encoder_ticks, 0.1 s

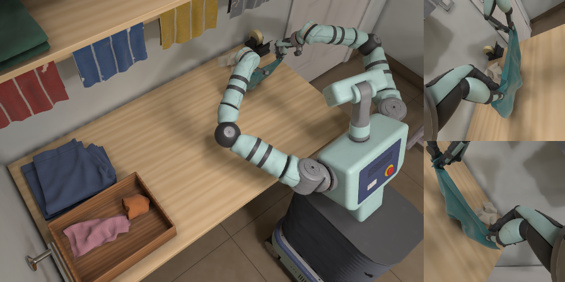R joints 119 61 -63 96 109 -98 79, 631 -100 987, 2 0 -100, 97 25 2, 0, tips 13 35 105, 18 42 106, 3 39 105. L joints 115 59 -59 88 119 -88 39, 631 78 983, 1 0 -100, -70 72 -1, 0, tips 14 -36 105, 18 -44 106, 3 -40 105. Torso joints 80. Base. Camera -104 854 2052, 44 -35 -83, -61 -79 2
3403,2741,1326,3144,3287,930,2952,0,13,35,105,18,42,106,3,39,105,3359,2716,1373,3054,3404,1051,2490,0,14,-36,105,18,-44,106,3,-40,105,80,0,0,2048

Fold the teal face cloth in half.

3358,2718,1324,3110,3267,952,2919,0,18,70,84,14,18,92,5,27,97,3306,2684,1390,3017,3384,1050,2463,0,18,-70,84,15,-18,92,4,-29,99,106,0,0,2048
